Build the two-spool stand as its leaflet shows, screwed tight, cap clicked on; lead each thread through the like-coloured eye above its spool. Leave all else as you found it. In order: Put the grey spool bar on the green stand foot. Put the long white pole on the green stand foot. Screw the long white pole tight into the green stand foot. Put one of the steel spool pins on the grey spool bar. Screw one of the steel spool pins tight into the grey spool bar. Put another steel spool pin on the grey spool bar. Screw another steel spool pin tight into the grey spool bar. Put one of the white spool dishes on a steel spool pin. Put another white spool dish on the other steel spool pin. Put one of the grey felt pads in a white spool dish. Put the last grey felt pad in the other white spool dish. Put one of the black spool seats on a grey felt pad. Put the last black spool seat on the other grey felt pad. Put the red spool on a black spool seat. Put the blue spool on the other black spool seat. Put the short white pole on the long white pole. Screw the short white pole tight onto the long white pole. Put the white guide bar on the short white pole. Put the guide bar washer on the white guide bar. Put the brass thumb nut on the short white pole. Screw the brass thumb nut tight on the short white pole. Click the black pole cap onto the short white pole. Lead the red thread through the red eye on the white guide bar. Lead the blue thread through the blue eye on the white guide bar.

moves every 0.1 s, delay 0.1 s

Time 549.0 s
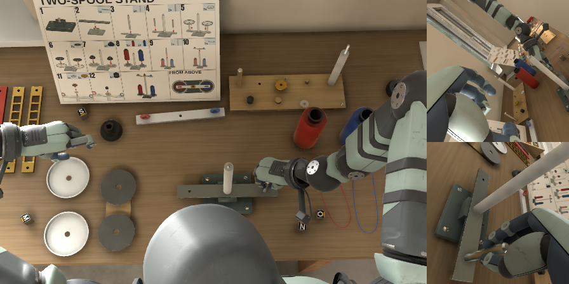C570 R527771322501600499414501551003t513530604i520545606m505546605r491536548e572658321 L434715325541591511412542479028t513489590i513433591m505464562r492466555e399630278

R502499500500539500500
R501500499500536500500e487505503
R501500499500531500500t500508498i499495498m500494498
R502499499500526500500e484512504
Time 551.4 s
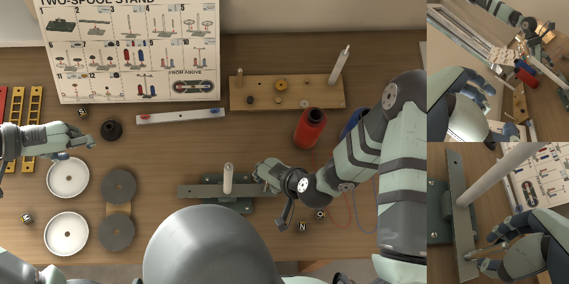C570 R527771323501600499422502562021t512523604i520556605m505556605r491534555e570658322 L434715325541591511412542479028t513489590i513433591m505464562r492466555e399630278

R501499499500447501500
R501499498500445500500
R501500498500445500500
R501500498499446500500
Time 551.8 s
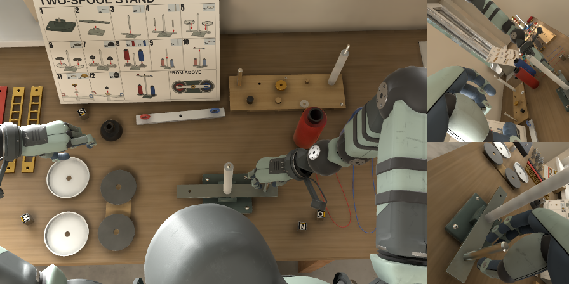C570 R527771323501600500400501499021t512523604i520556605m505556605r491534555e567656322 L434715325541591511412542479028t513489590i513433591m505464562r492466555e399630278

R500500498499445500500
R500500498500446500500
R501500498500446500500t500503500i500497500m500497500
R501500498499446500500t500505500i500495500m500496500
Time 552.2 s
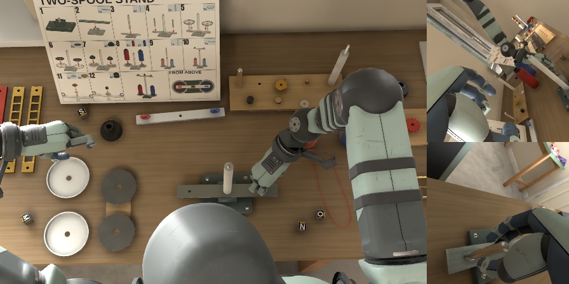C570 R527771323500600500431500428021t512523604i520556605m505556605r491534555e553658322 L434715325541591511412542479028t513489590i513433591m505464562r492466555e399630278

R501499498499458500500m500496500
R501499498500479500500t500504500i500495500m500496500
Rt500504500i500495500m501496500
R502500499t500503500i500495500m501496500
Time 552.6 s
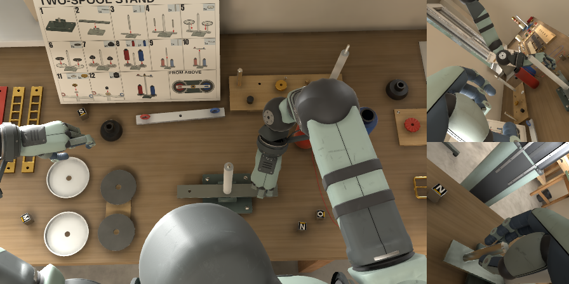C570 R527771323500600499473500404010t512528605i520549605m505551605r491534555e539661320 L434715325541591511412542479028t513489590i513433591m505464562r492466555e399630278

R502500499500500500500t500499500i500495500m500495500
Ri499494500m500495500
Rt501503500i499497500m500499500
Rt501509498i499497498m500498498r500500499
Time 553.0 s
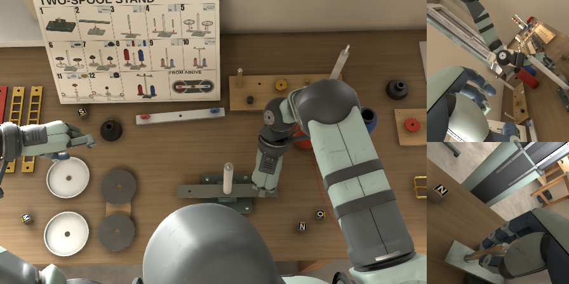C570 R527771323500600499473499404007t512527605i520545606m505547606r491534555e539662320 L434715325541591511412542479028t513489590i513433591m505464562r492466555e399630278

Rt502514496i499496497m499496497r500500497
R501500499500512500500t501512496
R500499499500533500500i498494498
R501499498500549500500t501510497m500495498r500500498
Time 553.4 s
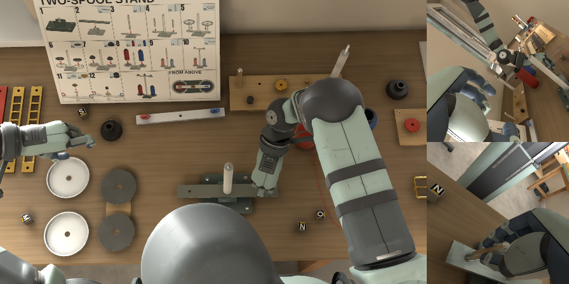C570 R527771323501600499461500408004t512530604i520546605m505547605r491534553e540661320 L434715325541591511412542479028t513489590i513433591m505464562r492466555e399630278

R501499498500554500500r500500498e548490505
R500499499500555500500r500500498
R500499499500555500500
R500499500501554500500t503512496i499493497r500501498
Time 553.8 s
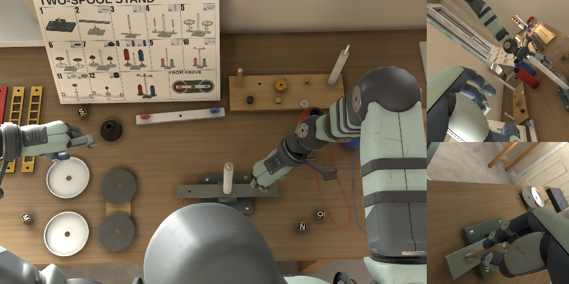C570 R528771322501600499407501463004t511530604i520545605m505547605r491534550e558657322 L434715325541591511412542479028t513489590i513433591m505464562r492466555e399630278

R501499500501554500500t503514495m500494497
R501499500501554501500t503515495i498493497r500501498
R501499500501554500500m500493497r500501498
R501499500500551500500
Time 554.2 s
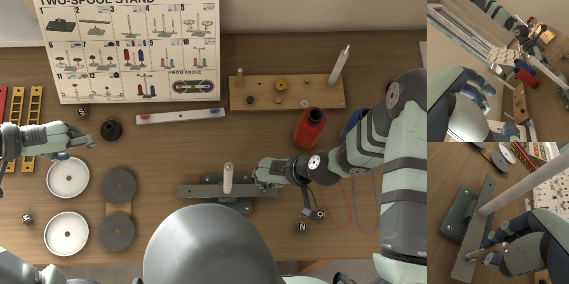C570 R527771322501600499408501540003t511530604i520545605m505547605r491535548e571657322 L434715325541591511412542479028t513489590i513433591m505464562r492466555e399630278

R501499500500543500500r500501499
R501499500500537500500t504512496i499494498m499494497
R501500500501533500500t505509497i499496498
R502500499501529500500
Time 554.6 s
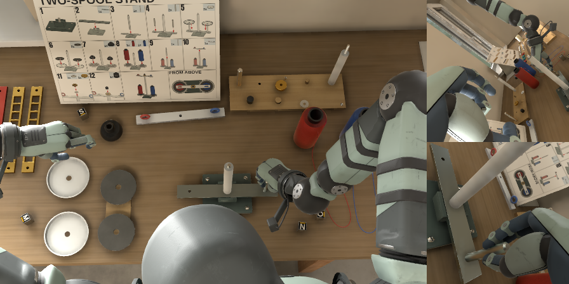C570 R527771322501600498448502586003t509531604i520544605m505548605r491536547e569660322 L434715325541591511412542479028t513489590i513433591m505464562r492466555e399630278

R502499499500526500500t507510497e484514503
R502499500500524500500t508512497i498496499m500492497e473514501
R502499500500523499500t506510497m500493497e467517501
R502499500501517499500t501504499i499498500m500497499
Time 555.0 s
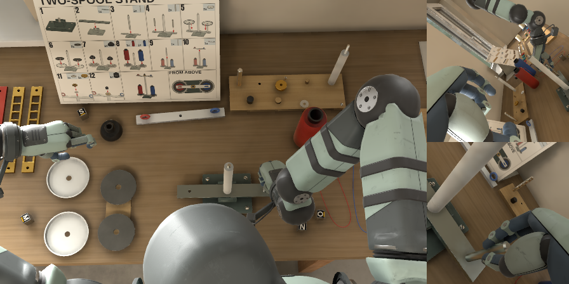C570 R527771322500600499486501599003t510531604i520544605m505549606r491536547e558667323 L434715325541591511412542479028t513489590i513433591m505464562r492466555e399630278

R502499500t499500500i501501500m499500500
Rt499499500
R503500500500501500500i501502499m500500499
Rt500500499i500502499m500501499
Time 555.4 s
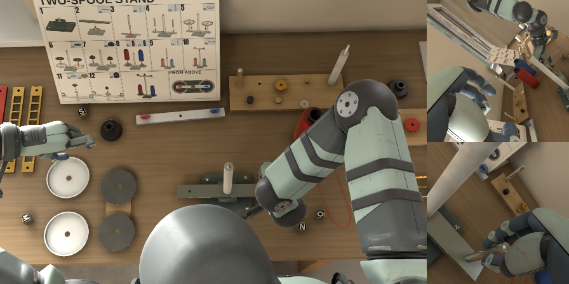C570 R527771322500600499493501600006t509529605i521545605m505549606r491536547e555669323 L434715325541591511412542479028t513489590i513433591m505464562r492466555e399630278

Rt500498499i500503499m500503499
Rt500494499i501508500m500506500r500499502
R501499499500499500500t502492500i499511501m500506501r500499504
R501500498500492500500t503495501i499508501r500498505
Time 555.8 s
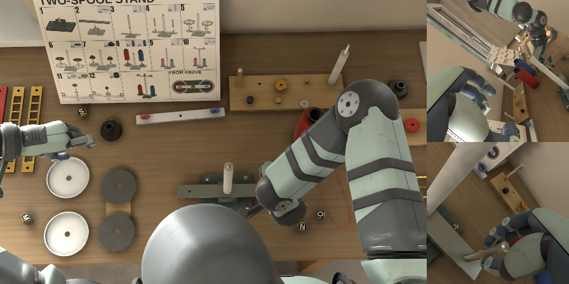C570 R527771323501600499494501600014t509526604i521551604m505553605r491535548e555669323 L434715325541591511412542479028t513489590i513433591m505464562r492466555e399630278

R501500498500483500500t503499501i499503501m501502500r500499505
R501500499500478500500r500499504e527481499
R501498499500477500500t501501500r500500503e528484498
R500498499500475500500e520485498
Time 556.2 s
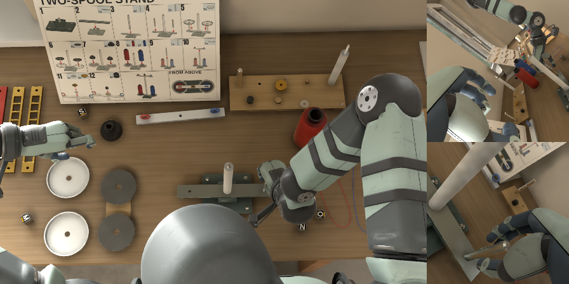C570 R528772323501600499470501595021t512523605i520556606m506556605r491534554e562664323 L434715325541591511412542479028t513489590i513433591m505464562r492466555e399630278

R500498500500472501500r500500501
R499499500500471501500
R500498500500468501500e512494498
R500499500500460501500
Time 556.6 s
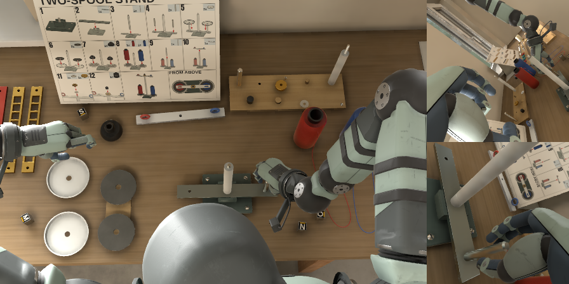C570 R527771322502600499431502572021t513523604i520556606m506556605r491534555e568659322 L434715325541591511412542479028t513489590i513433591m505464562r492466555e399630278

R501499500500454501500
R501499499500452501500
R501500498500451500500t500503500i500496500m500497500
R501500498500451500500t500505500i500494500m500495500
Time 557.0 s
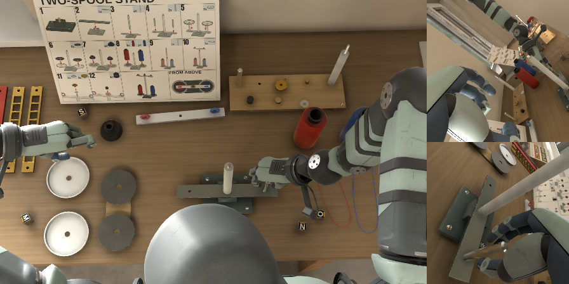C570 R527771323501600500402501521020t513523604i520556606m506556605r491534555e568657322 L434715325541591511412542479028t513489590i513433591m505464562r492466555e399630278

R501500499499459500500i500494500
R501500498499478500500t500505500i500493500m500495500
Rt500504500i500494500m500495500
Rt500505500i499493500m500495500
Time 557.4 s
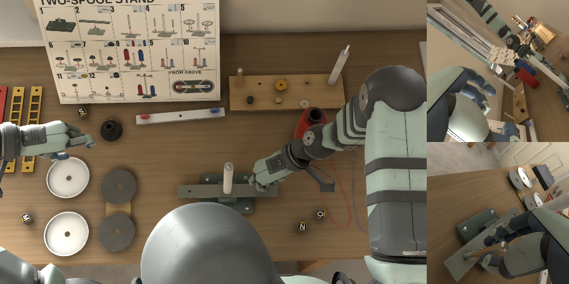C570 R527771323501600499403501474009t512528605i521548606m506550605r491534555e561657322 L434715325541591511412542479028t513489590i513433591m505464562r492466555e399630278

R501499499500500500500t500499500i499496500m500495500
Rt501503499i499496498m499499499
Rt502509497i499494497m499497498r500500499
Rt502515495i498493497m499495497r500500497
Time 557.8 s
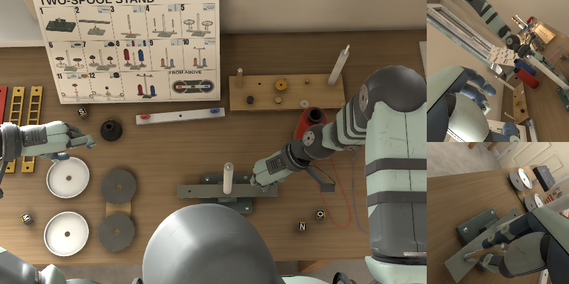C570 R527771322501600499403501474006t512528605i520545606m505547606r491534555e561657322 L434715325541591511412542479028t513489590i513433591m505464562r492466555e399630278

Rt502515495i498494497
R502500500500504500500t502513496i499496498m500497499
R501500500500514500500t502514495i499495497m500497498r500500498
R501499500500523500500t503515495i498494497m500496498r500500498
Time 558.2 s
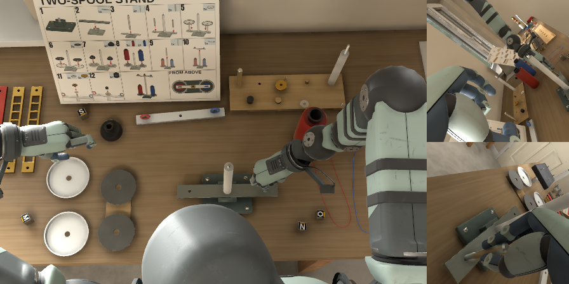C570 R527771322501600499402501478004t512529604i520544606m505546605r491534552e561657322 L434715325541591511412542479028t513489590i513433591m505464562r492466555e399630278

R501499500501526501500i498494497m500495498r500500498
R501499500501527501500t504511497i498496498m500497499r500500498
R501499500500527500500t504512496i499496498m500496498r500501498
R501499501500527500500t505514495i499496497m500494497r500501498
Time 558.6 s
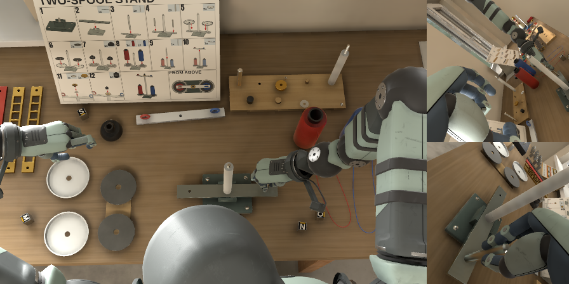C570 R527771322501600499402501521003t510530604i520543606m505548605r491534549e568657322 L434715325541591511412542479028t513489590i513433591m505464562r492466555e399630278

R502500501500527500500t505515495r500501498
R501499501500527500500i498496497m499492496
R501499500501527500500r500501499
R501499501501524500500t507512496i498495498
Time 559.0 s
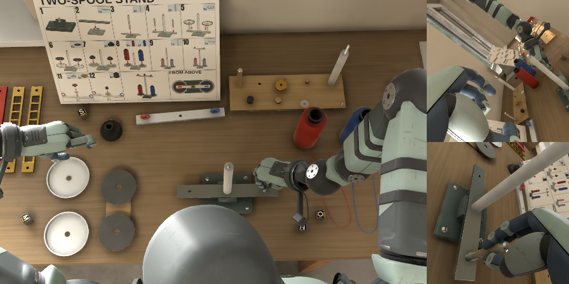C570 R527771322501600499418501557002t509532604i520544605m505549605r491535547e570658322 L434715325541591511412542479028t513489590i513433591m505464562r492466555e399630278

R501499501501517500500
R501499502500512500500
R501500500500496500500
hold
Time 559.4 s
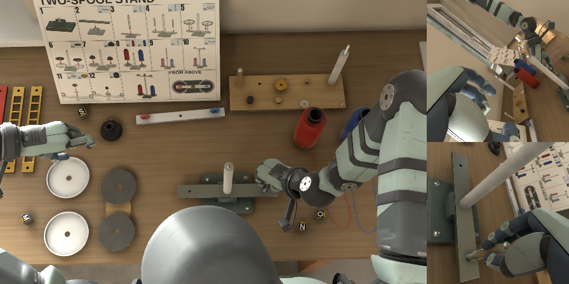C570 R527771322501600499428502570001t509532604i520543605m505548605r491536547e569659322 L434715325541591511412542479028t513489590i513433591m505464562r492466555e399630278

Rt509512496m500491496
hold
hold
Rt502507498i499497499m500495498
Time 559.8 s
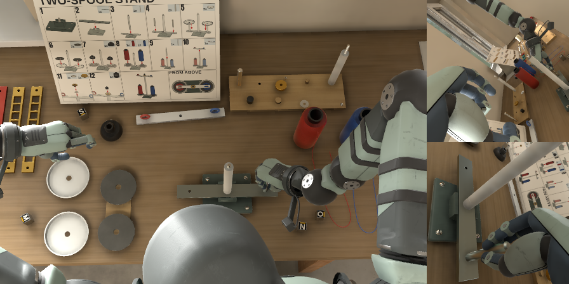C570 R527771322501600499424501565002t513531604i520543605m505548605r491536547e569659322 L434715325541591511412542479028t513489590i513433591m505464562r492466555e399630278

Rt497501500i500499500m500499500
Rt496500500i500501500m500501500
Rt497500500
Rt498500499i500502500m500501500
Rt499499499i500502500m500501500
Rt499496499i500506500m500505500
Rt501491500i501512500m500509500r500499504
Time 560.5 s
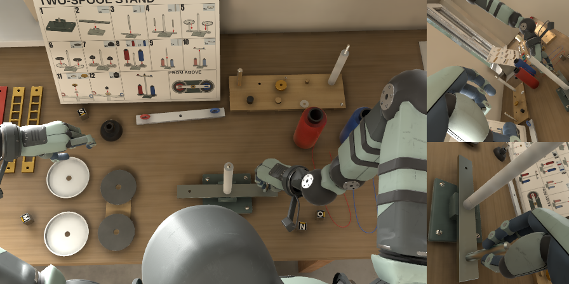C570 R527771322501600499424501565007t510529604i521546605m505551606r491536547e569659322 L434715325541591511412542479028t513489590i513433591m505464562r492466555e399630278

Rt502488500i499516499m500509499r500498505
R501499498t502493501i499513500m500505500r500498506
Ri499505501r500499505
Rt501500500i500500501
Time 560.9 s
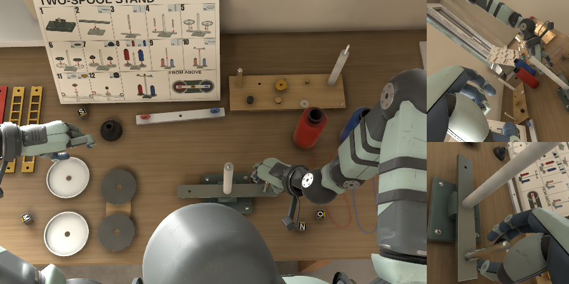C570 R528771322501600499424501565028t511519604i520560604m505559605r491534552e569659322 L434715325541591511412542479028t513489590i513433591m505464562r492466555e399630278

hold
Rt501500500
Ri500499500
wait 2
R501493499
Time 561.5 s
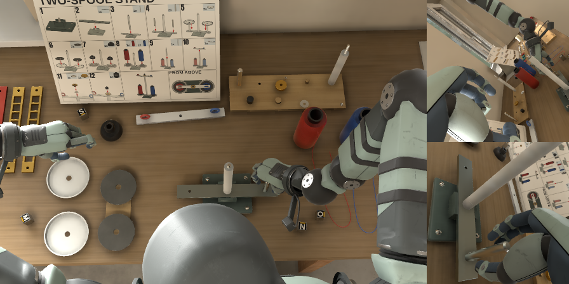C570 R527771322501600499424501564028t512519604i520559605m505560606r491533555e569658322 L434715325541591511412542479028t513489590i513433591m505464562r492466555e399630278

R501485499
R501478499
R501474499
R501477499
